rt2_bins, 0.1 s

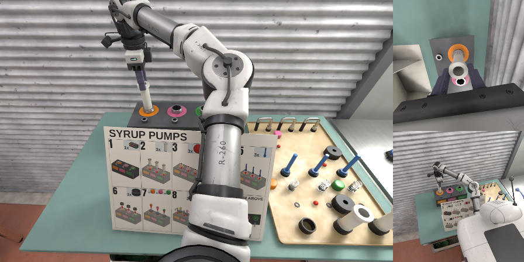R 821 199 250, 0 0 -100, 99 14 0, 41. Base. Camera 252 2 567, 72 2 -69, 2 -100 0

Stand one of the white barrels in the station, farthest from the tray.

0 128 128 118 128 128 128 252 128 128 128
